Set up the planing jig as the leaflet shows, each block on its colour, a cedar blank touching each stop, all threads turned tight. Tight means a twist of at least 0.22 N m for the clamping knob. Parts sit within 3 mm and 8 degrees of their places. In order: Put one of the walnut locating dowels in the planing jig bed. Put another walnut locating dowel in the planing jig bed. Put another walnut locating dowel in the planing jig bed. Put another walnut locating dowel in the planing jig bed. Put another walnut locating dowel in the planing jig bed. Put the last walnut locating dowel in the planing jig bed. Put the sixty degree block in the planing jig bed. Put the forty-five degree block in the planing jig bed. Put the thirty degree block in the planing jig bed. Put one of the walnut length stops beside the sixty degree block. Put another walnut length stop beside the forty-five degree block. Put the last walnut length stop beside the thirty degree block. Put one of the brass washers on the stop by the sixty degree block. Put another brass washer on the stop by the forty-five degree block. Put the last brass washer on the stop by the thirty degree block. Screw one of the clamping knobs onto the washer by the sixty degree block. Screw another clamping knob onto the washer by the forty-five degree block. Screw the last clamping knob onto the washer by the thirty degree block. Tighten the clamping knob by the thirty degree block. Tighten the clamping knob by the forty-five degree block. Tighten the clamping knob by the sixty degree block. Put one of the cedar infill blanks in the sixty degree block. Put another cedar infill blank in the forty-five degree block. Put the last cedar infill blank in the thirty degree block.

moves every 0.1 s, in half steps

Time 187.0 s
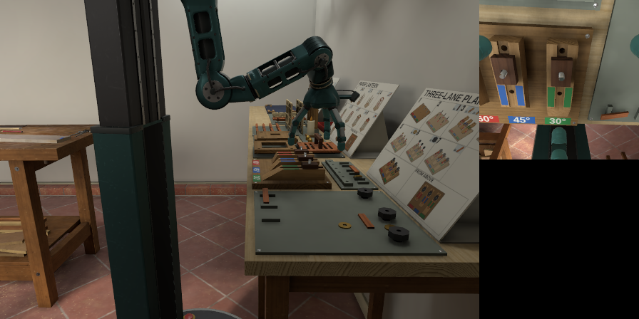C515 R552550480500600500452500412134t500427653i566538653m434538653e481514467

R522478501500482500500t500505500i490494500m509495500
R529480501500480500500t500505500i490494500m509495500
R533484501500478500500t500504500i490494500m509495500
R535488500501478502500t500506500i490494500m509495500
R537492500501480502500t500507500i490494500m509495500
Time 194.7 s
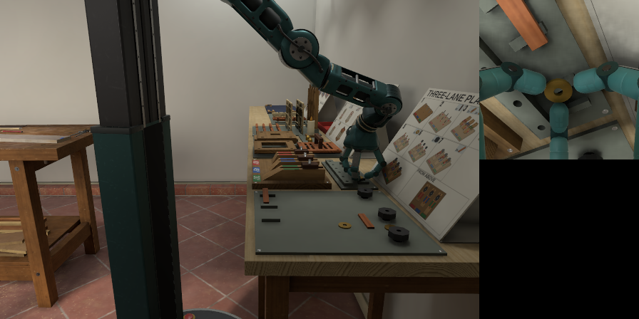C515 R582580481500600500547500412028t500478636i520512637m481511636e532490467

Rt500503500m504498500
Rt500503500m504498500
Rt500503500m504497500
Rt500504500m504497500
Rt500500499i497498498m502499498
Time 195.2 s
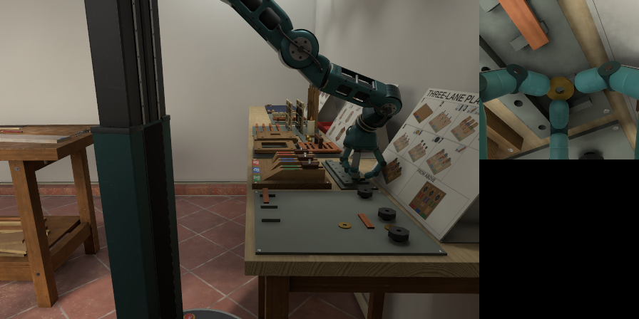C515 R582580481500600500547500412024t500482637i521512637m485508637e532490467

hold
Rt500501498i496498498m503498497
Rm502499499
Rt500501500i498499500
hold
Rt500501500i497499499m503499499
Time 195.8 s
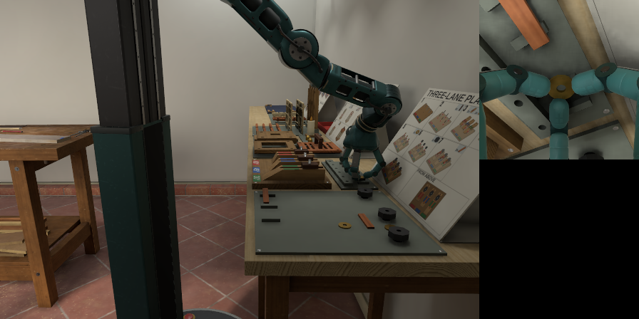C515 R582580481500600500547500412020t500482636i519511636m487508636e532490467

R500498500
hold
R500498500
hold
hold
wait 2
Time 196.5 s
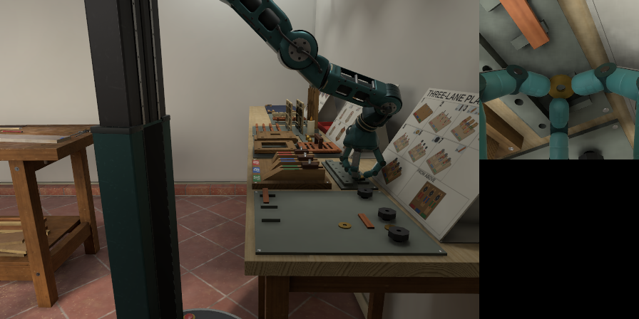C515 R582579481500600500547500412020t500482636i519511636m487508636e532491467

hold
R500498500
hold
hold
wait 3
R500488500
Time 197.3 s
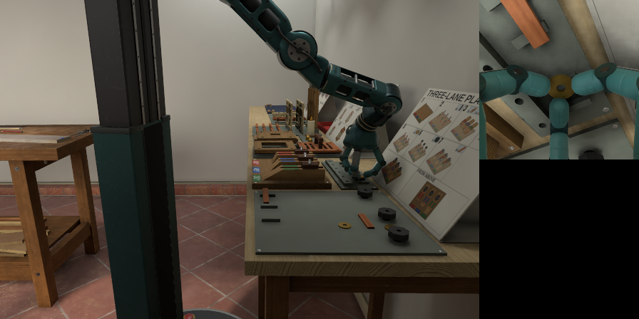C515 R582579481500600500547500412020t500482636i519511636m487508636e531491467

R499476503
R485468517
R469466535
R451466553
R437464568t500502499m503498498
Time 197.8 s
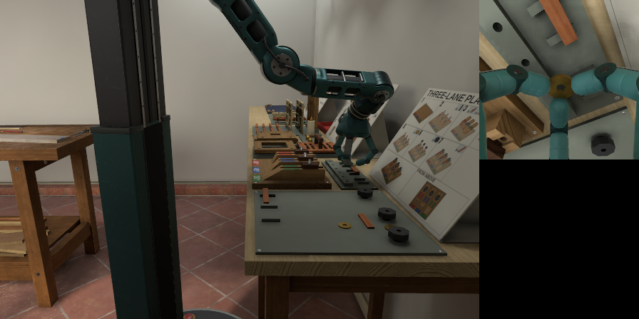C515 R576571488500600500547500412020t500482636i519511636m487508636e519501470

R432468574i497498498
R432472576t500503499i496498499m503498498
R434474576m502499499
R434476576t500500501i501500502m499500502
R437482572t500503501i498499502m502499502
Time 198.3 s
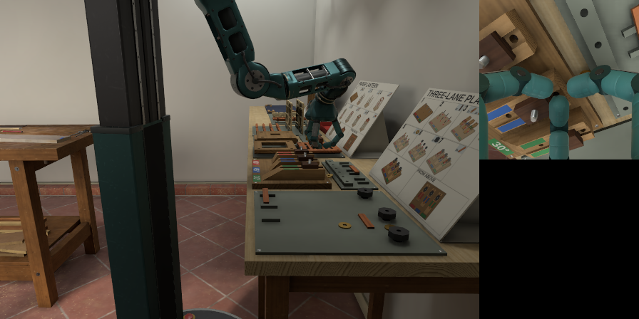C515 R557563508501600500547499412013t500485635i515509635m490506634e502509476

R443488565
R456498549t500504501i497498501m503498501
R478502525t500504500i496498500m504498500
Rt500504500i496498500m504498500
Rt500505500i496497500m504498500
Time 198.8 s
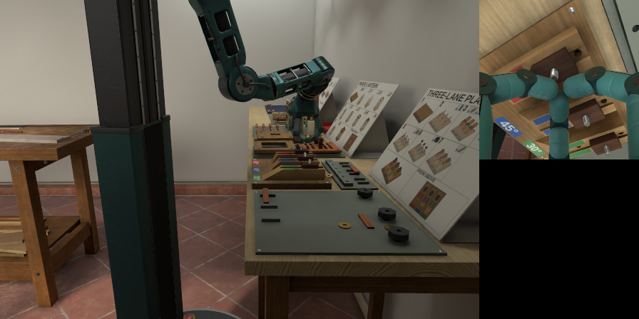C515 R548561519500600500547500412004t500490636i511507636m494504636e495511478

R500500500500500500500t500499500i499499500m498501500
R500494500t500492500i505503500m491505500
R500486500t500486500i510506500m486508499
R503482492497500499500t500483501i514508500m483510500
R511484480t500483502i516509503m483510503
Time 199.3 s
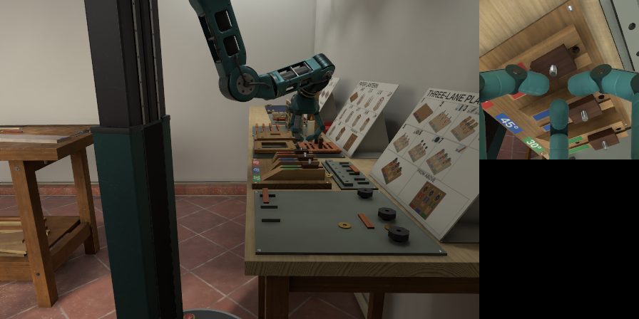C515 R548559518501600499547499412026t500478637i518510636m482510636e496511478

R521494467495500498500t500485507i517510510m483510510
R529504455491500495500t500485513i512507513m488507513
R534512447489500494500i510506511m490506511
R534516442487500495500
R534516442487500495500
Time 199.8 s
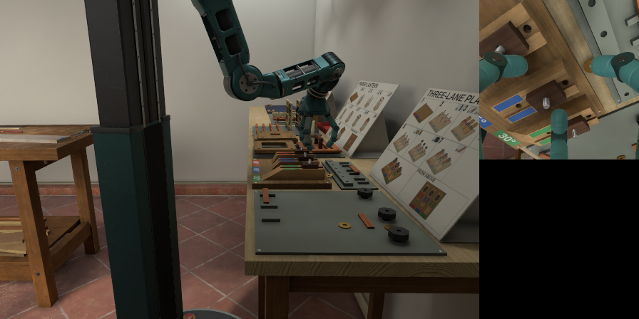C515 R556560506505599491546490412069t500458651i537521651m463522650e499510476

R534518442489500494500
R534518442489500494500t500499500
R535518444489500494500
R531518450490500496500
R524516459491500495500
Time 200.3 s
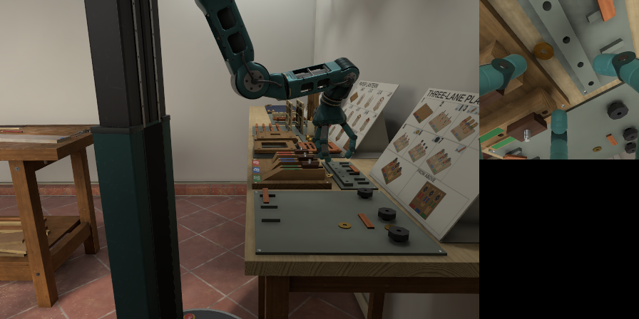C515 R566565490510598481546479414071t500457651i538522651m462522651e503508473

R519512468494500496500
R514508477495500498500
R507504486
hold
R500500500499500498500
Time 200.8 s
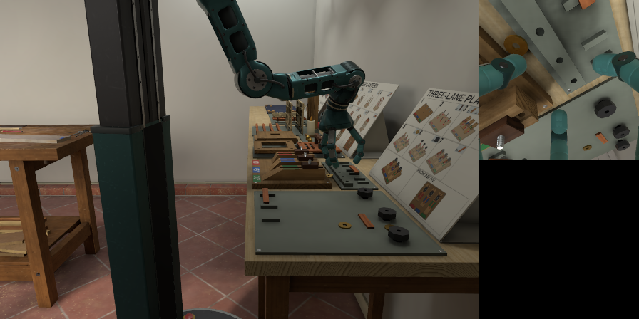C515 R569567484511597478545475414071t500457651i538522651m462522651e505508472

hold
hold
R497512499
R493528499
R494534500
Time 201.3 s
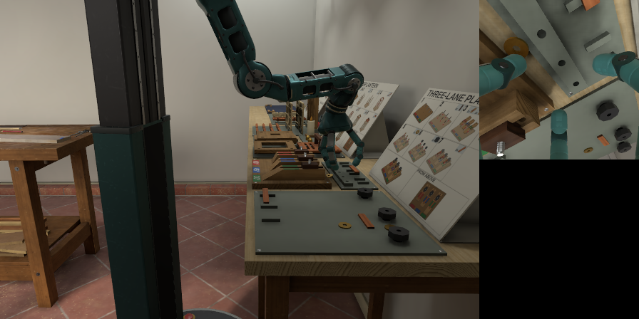C515 R568570484512597477545474415071t500457651i538522651m462522651e504508472

R496528502
R500520500
R500514500
R500508500
R500506500
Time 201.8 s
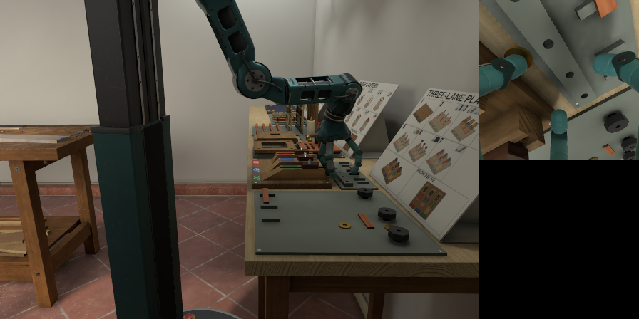C515 R568575485512597477545474415070t500458651i538522651m462522651e504508472

R502506504t500499500
R502504510t500498501
R503504518t500497501
R504504524t500496501
R504502531t500494501
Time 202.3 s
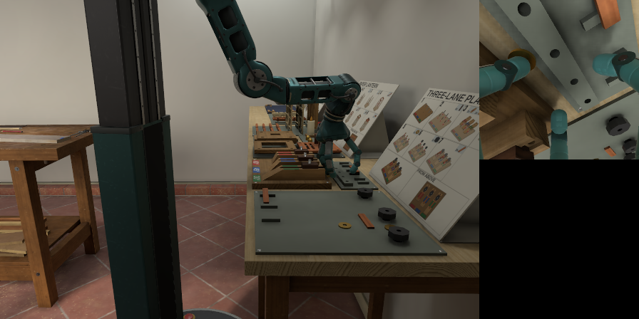C515 R568575488512597478545475415068t500461650i538522651m462522651e505508474

R503502538t500493502
R504502540t500493502
R503504542t500492502
R503504542
R502504540t500491501
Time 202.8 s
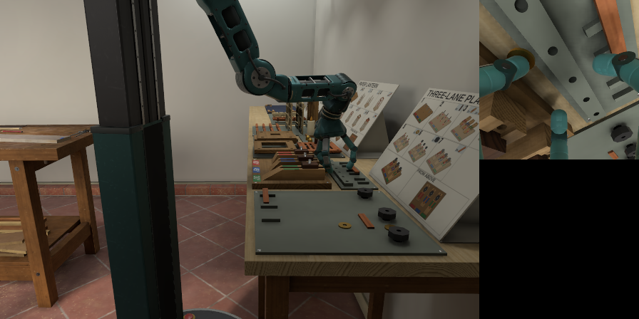C515 R569575498512597477545474415069t500460651i538522651m462522651e507506478

R503504542
R503504542t500491501
R503504542
R503504542t500491502
R502504540
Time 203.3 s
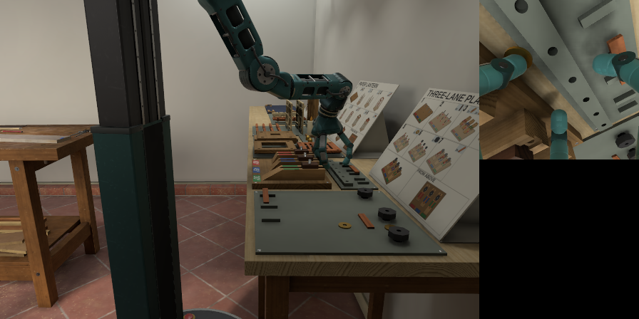C515 R569575508512597477545474415071t500457651i538522651m462522651e510504483

R503504542
R503506542
R502506540
R503506538
R502506536t500491501
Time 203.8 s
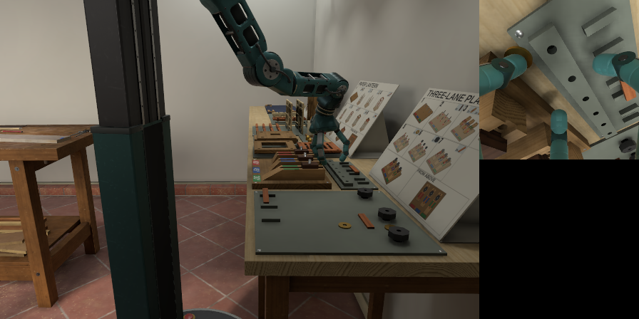C515 R569575518512597477545474415070t500457651i538522651m462522651e513501488

R502506532
R503506527
R500506522
R500508520
R501510517
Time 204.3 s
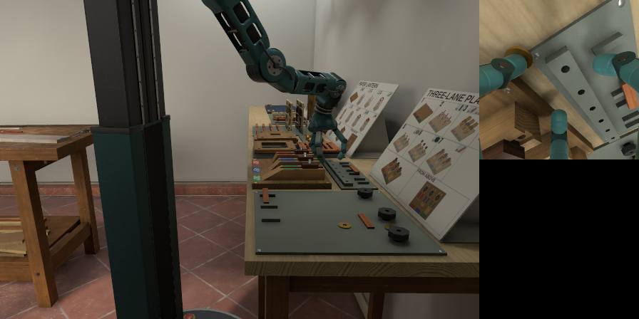C515 R570575525512597478545475415070t500458651i538522651m462522651e515499491

R501510517
R501510517t500489502
R503510516
R501508513t500494501
R499508509
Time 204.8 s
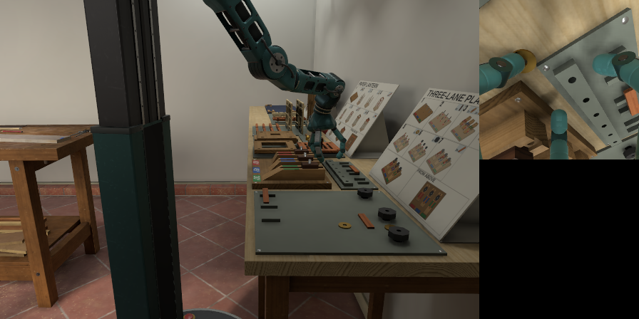C515 R570576528512597478545475414072t500455651i538522651m462522651e516498494

R500506504t500494501
R498500501t500494501
R498492501
R500482500t500498500
R500470500t500504499
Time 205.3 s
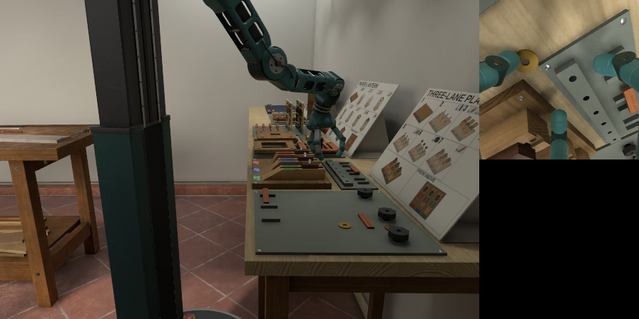C515 R570574529512597477545474415075t500450652i538522651m462522651e516498494

R499464498t500506499
R499472498
hold
hold
hold
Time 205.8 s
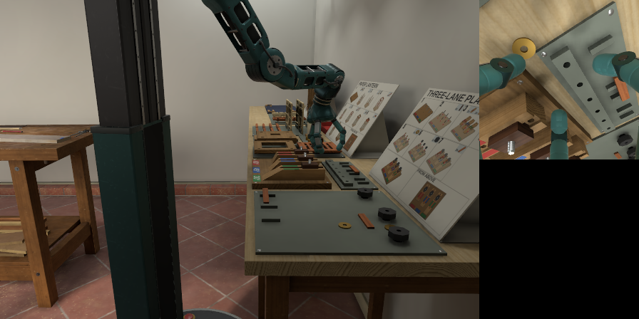C515 R569568529512597477545474415071t500456651i538522651m462522651e514499493

R497496508505486507500t500502498i499499498m502499498
R493490514511474511500t500506493i494496491m507496491
R491488515514470512500t500510488i489494486m511494486
R491488515514468512500t500511488i490494488m510494488
R491490515514468512500t500510492i492495493m508495493
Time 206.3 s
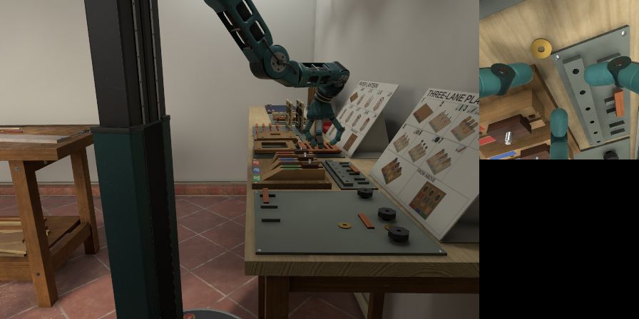C515 R567566532508599488565486425048t500466640i528516639m473516639e518497493

R493490514514468512500i498499498m502499498
R491490515512468512500i497498500m503498500
R491490515511472511500t500501501i499499499m501499499
R495494509507482506500t500496504i493496497m507496497
Rt500499501i499499500m501500500
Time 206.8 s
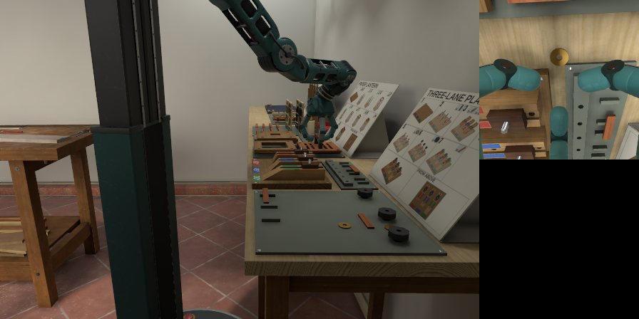C515 R565564536500600500583500444037t500472638i523513636m478513636e523492495

Rt500502498
hold
hold
R500510500e500510500
R500526500e500526500
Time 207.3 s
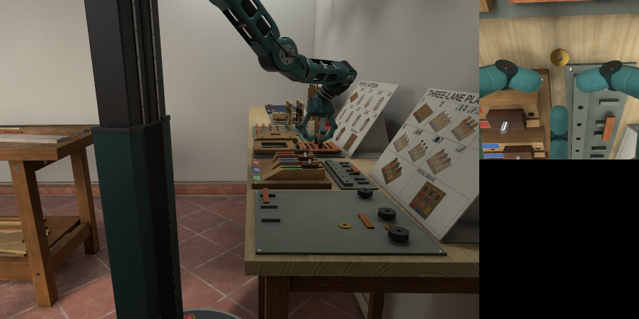C515 R565565536500600500583500444036t500474636i522513637m477513636e523493495

R500540500e502538499
R500548500e503540501
R500546500e503538501
R500538500e500538500
R500522500e499538498
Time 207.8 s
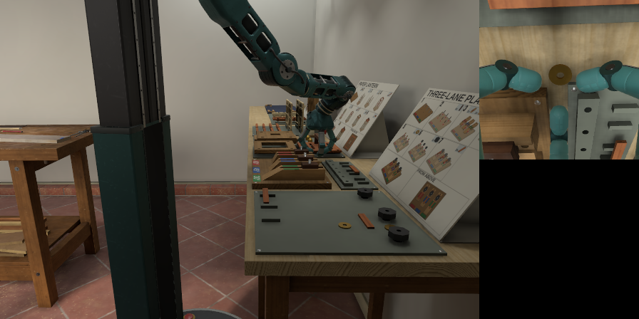C515 R565576536500600500583500444036t500474636i522513637m477513636e523503495

R500508500e499522498
hold
hold
hold
hold
R499502498
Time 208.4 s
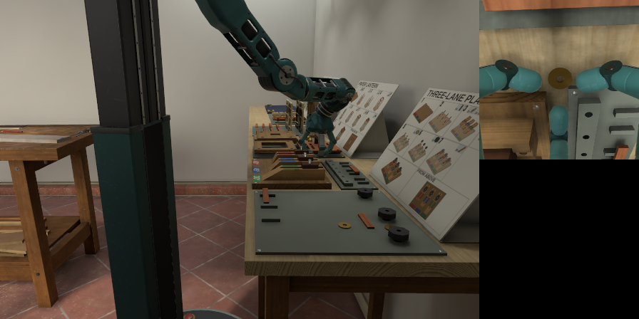C515 R565577536500600500583500444036t500474636i522513637m477513636e523506495

R499504498
R499508498
R499510498
R500514500
R500518500
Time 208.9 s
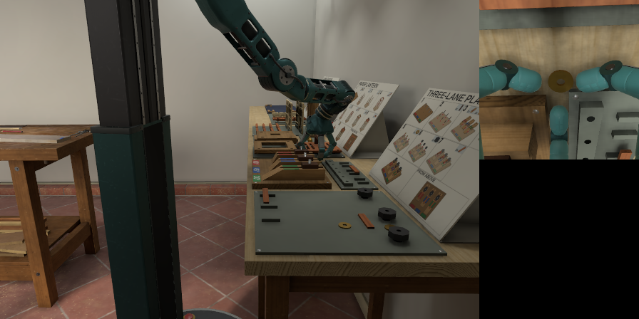C515 R565580536500600500583500444036t500474636i522513637m477513636e524506495

R500520500
R500518500
R499510498
R499504498
hold
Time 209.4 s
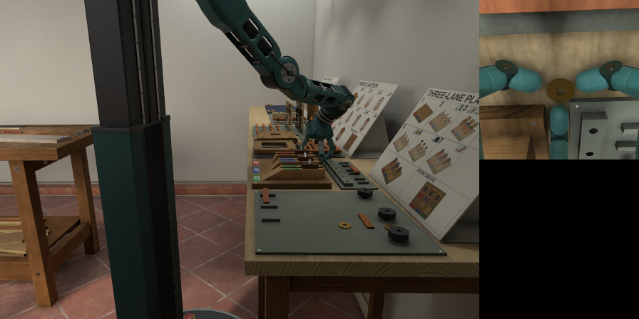C515 R565583536500600500583500444036t500474636i522513636m478513636e525504496

hold
Rt500504500i496498500m504498500
hold
Rt500504500i496498500m504498500
Rt500503500i496498500m504498500
Rt500503500i496498500m504498500
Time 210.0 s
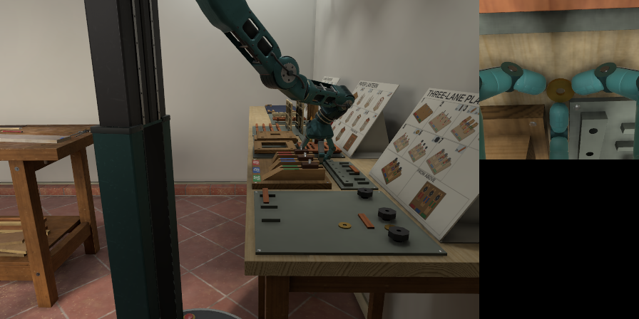C515 R565583536500600500583500444026t500478636i518511636m482511636e525504496

Ri496498500m504498500
Rt500503501i496498501m504498501
Rt500503501i501500501m499500501
Rt500499500i499500500m501500500
Rt500501498i497498497m503498497
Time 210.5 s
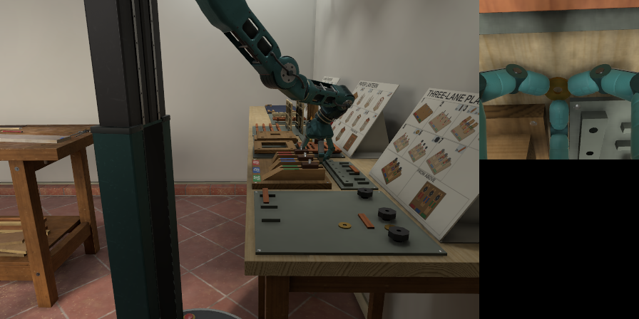C515 R565583536500600500583500444020t500481637i516509637m484509637e525504496

Rt500501498i495497497m505497497
hold
R498502501i496498498m504498498
hold
hold
R500492500
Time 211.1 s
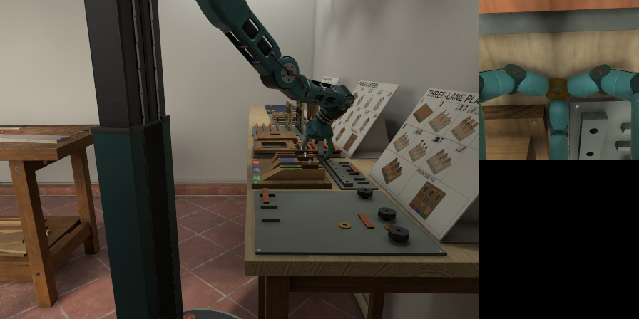C515 R565583536500600500583500444020t500481636i515509636m485509636e525504496

R500480500501502502500
R500464500500510500500
R497450499500520500500
R493438494500528500500
R490434491500532500500
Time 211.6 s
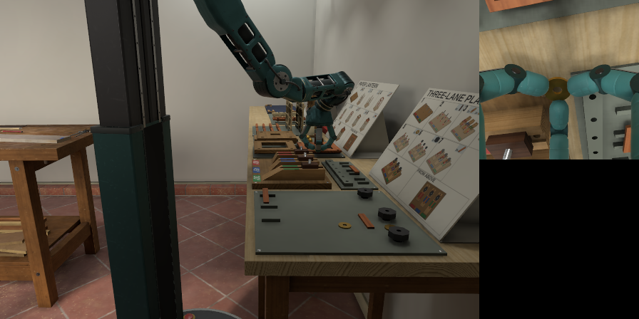C515 R564570535500600500572500431020t500480636i515509636m485509636e519510493

R482436484500534500500
R473442477500534500500
R463458468501534502500
R455476460501532502500
R451498456498532501500
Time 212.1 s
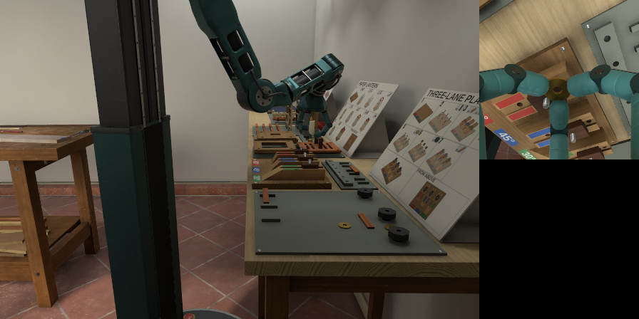C515 R555559527500600501547500412020t500480636i515509636m485509636e508519485

R452514459498532501500
R463518468500526500500
R473518477500518500500
R486512488500510500500
hold
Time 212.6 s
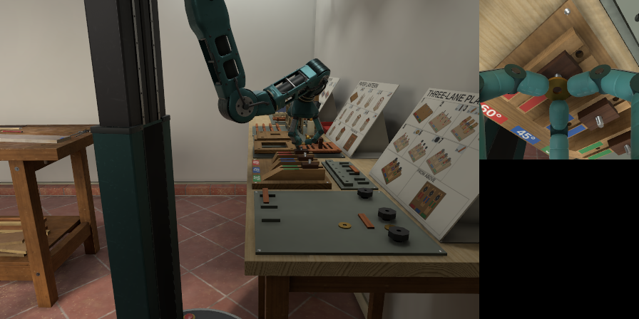C515 R547563520500600501530500405020t500480636i515509636m485509636e495525478

hold
R500502500
R500506500
R500508500
R500506500
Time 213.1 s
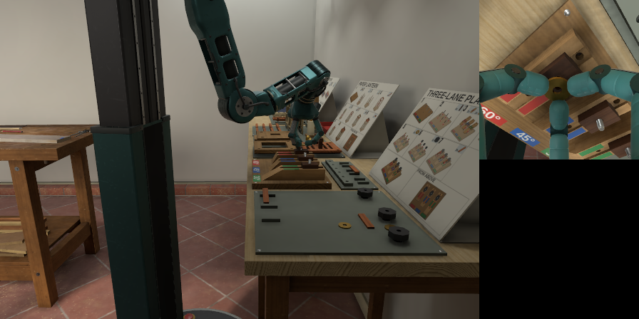C515 R547564520500600500530500405020t500480636i515509636m485509636e495525477

R500506500
R500508500
R500508500
R500508500
hold
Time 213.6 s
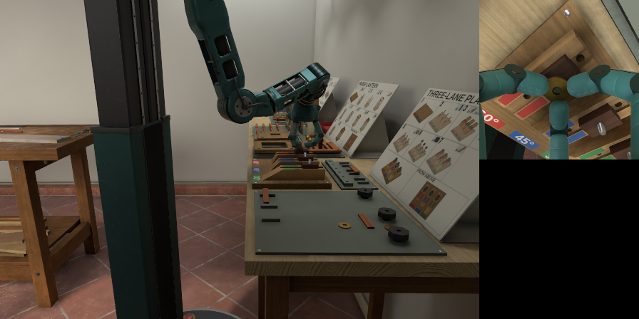C515 R547566520500600500531500405020t500480636i515509636m485509635e494525477

hold
hold
hold
R500502500
R501504502
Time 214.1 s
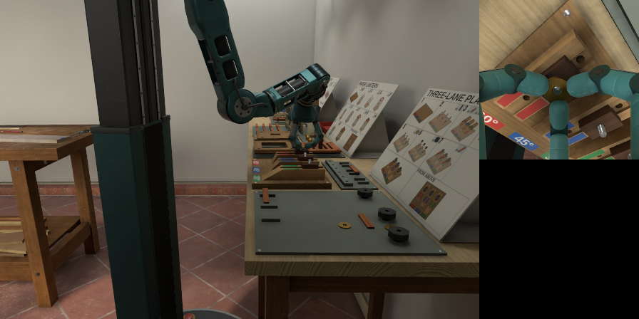C515 R547566520500600500531500405020t500480636i515508636m485509636e494525477

R501506502
R501506502
R500506500
R500504500
hold
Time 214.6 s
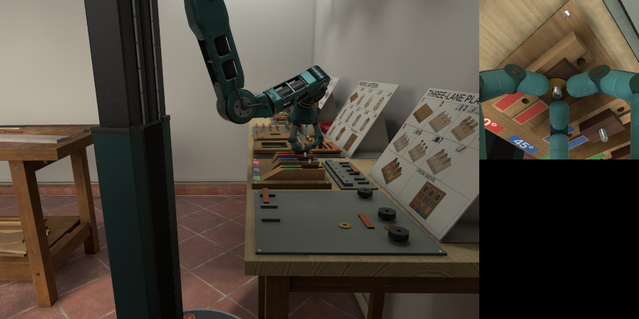C515 R547567520500600500531500405020t500480636i515508636m485509636e494525477

hold
R501502502i497498498m503498498
Rt500501500i499499500m501499500
Rt500499500i501500500m499500500
Rt500498500i501501500m499501500
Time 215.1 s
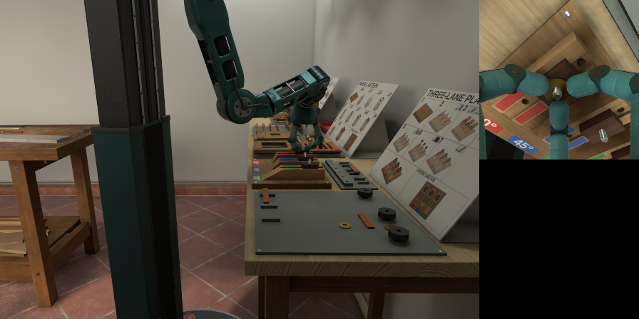C515 R547568520500600501531500405020t500480636i515509636m484509636e494525477

R500500500t500497500i502501500m498501500
Rt500497500i503502500m498501500
Rt500494500i507504500m494503500
Rt500496500
R500500500m495503500
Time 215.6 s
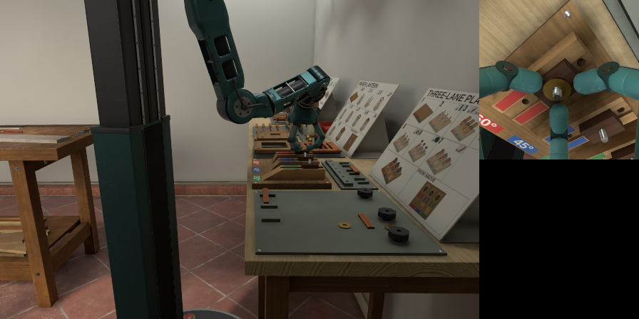C515 R547568520500600500531500405034t500474636i521512636m479512636e494525477

Rt500500501
hold
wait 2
R500496500
R500482500e503482501
R500464500e503464501
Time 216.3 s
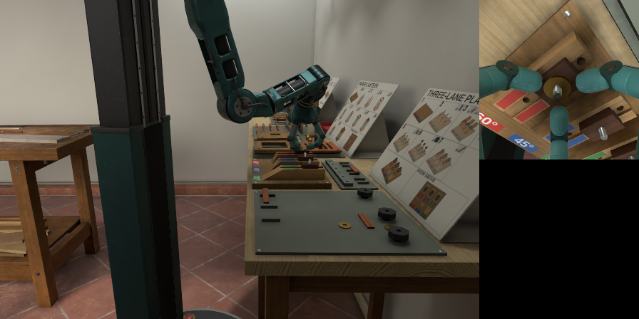C515 R547566520500600500531500405036t500474637i522513636m477513636e494524477

R500454500e503456501
R500454500e503458501
R500458500e503460501
R500468500e500462500
Re497474499
